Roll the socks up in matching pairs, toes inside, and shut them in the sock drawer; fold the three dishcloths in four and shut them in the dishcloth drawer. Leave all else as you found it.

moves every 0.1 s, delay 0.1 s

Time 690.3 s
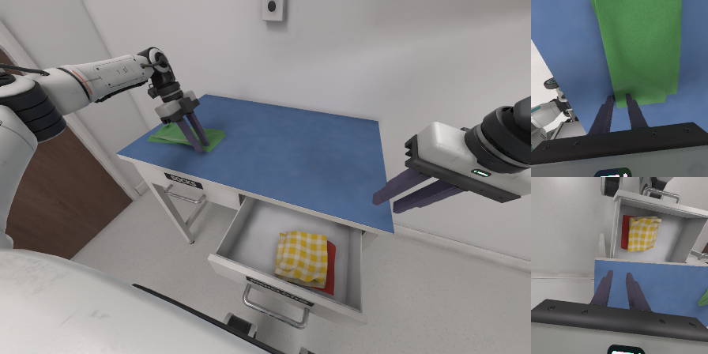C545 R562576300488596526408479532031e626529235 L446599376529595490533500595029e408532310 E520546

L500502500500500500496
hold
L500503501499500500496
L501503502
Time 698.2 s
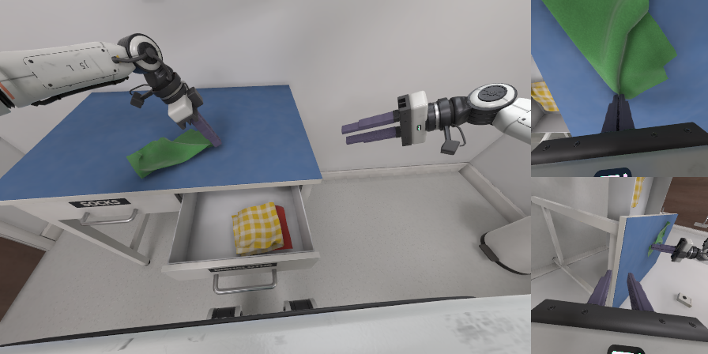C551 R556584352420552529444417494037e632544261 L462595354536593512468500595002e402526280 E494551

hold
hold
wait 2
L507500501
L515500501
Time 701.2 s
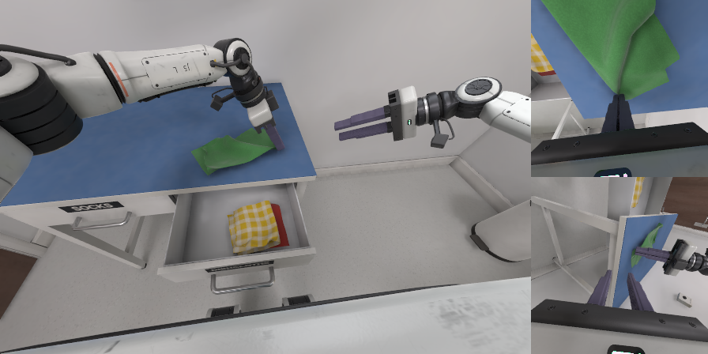C551 R553584353419552527444417493037e631544264 L513595349541591507482500598002e434528291 E493552

L518500487501502500500
L518500487500503500500
L515500489500503500500
L511500491
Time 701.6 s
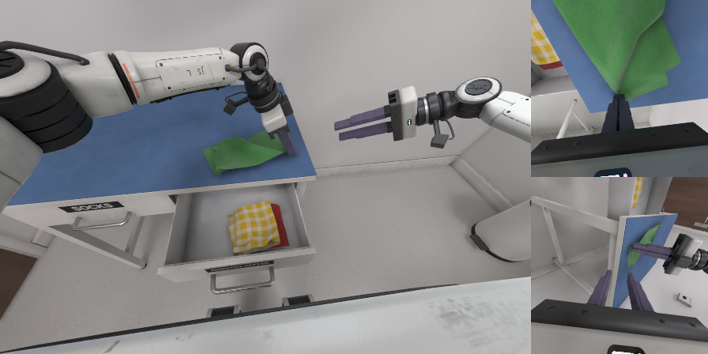C551 R553584353419552527444417493037e631544264 L522595343542591506487500599002e437527291 E493552

L506500495
hold
hold
hold
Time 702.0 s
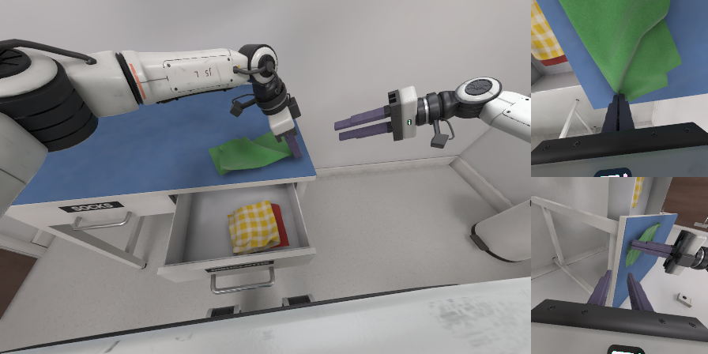C551 R553584353419552527444417493037e631544264 L525595341542591505488500599002e439527291 E493552

L500500500500500500510
R499499501 L500500500500500500509
R499498501500499499500
R500497502500499498500 L500500500500500500514
R500498502
R500498501500500498500 L500498500500500500506
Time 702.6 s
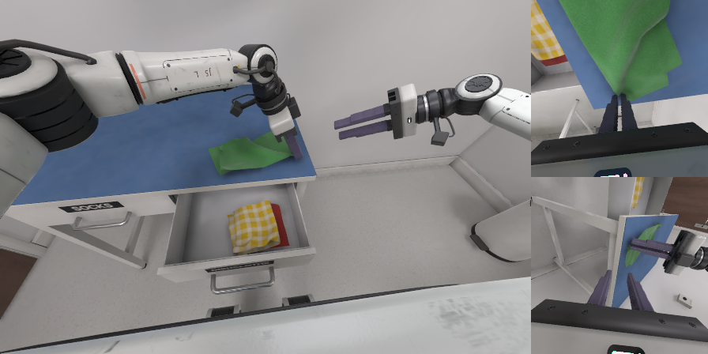C551 R553583354420553526443418492037e631544264 L525595341542591505488500599011e439527291 E493552

R500497501499499498500 L499491499
R499497502499499498500 L498484498
R499498502500499498500 L497481498
R500498502500499497500 L496481498500501500503
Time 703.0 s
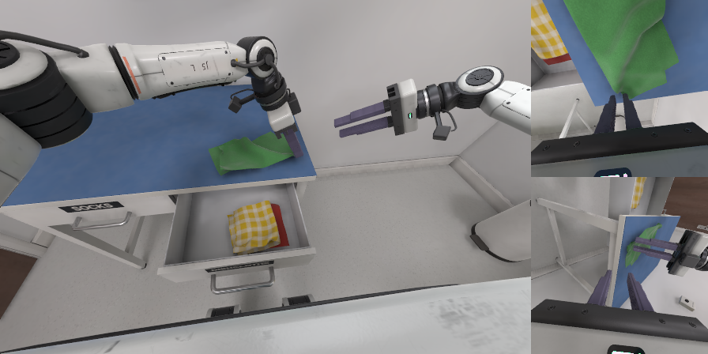C551 R553582354421556525441419493037e630544266 L525593341542591505488500599017e438525291 E493552

R500498502501498498500 L495487498
R498498502502496499500 L494493499
R497499503503494498500 L493495500499499500500
R496498503504493497500 L491496501
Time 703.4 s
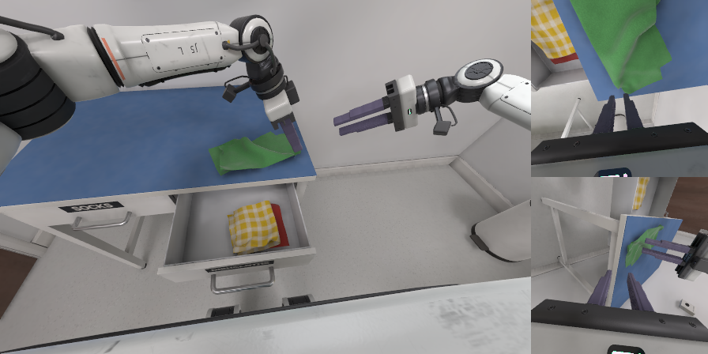C551 R553581355422558524439421490037e629544268 L523586340542591505488500599020e435522290 E493552

R496498503504492497500 L490497501500499499500
R495498503505491497500 L489497501500499499504
R493498503506489497500 L488497501
R493499502506488497503 L487497502500499499505
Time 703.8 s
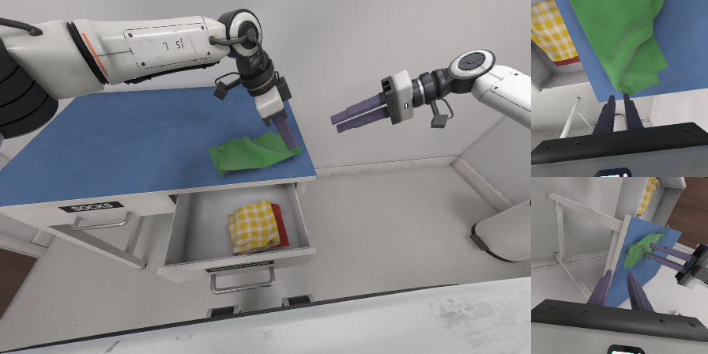C551 R551580357422560517438426476037e626544273 L518584340543590505487500599020e431521289 E493552

R493499503506488496500 L486497502
R492498503507488496500 L485497502500499500503
R491498503507487496500 L485497502500499500500
R491499503507486495500 L485498502500499499500
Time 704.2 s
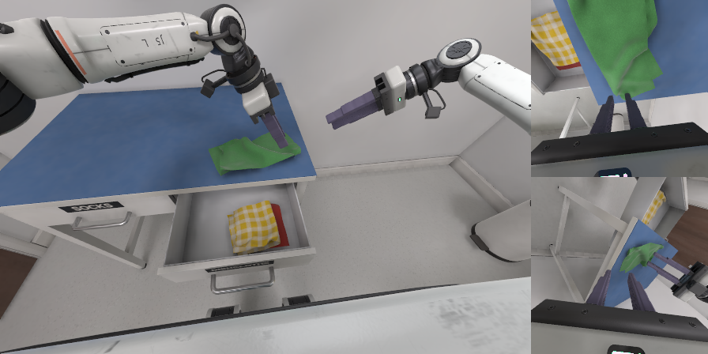C551 R548580358422562510440431460040e620544280 L513583341544590506486500599026e426521288 E493552

R490498503508486495500 L484498503500498499500
R490499503508486495500 L484499502500498499503
R490499503508486495500 L484499502
R490499503507485495500e482490514 L484499503500499499500
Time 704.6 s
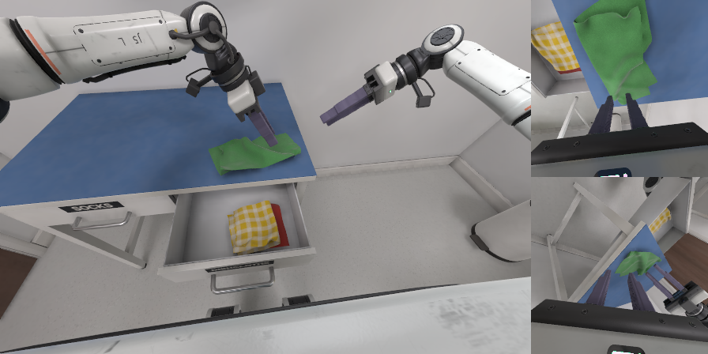C551 R544579359426567501446441439040e613543288 L506582342544589507483500599029e419521286 E493552

R490499503507485495500e480492515 L485499502
R490499503508486496500e482495513 L484499502500499500503
R490500502508487496500 L485499502500498500500
R491499502507487495500 L486500502
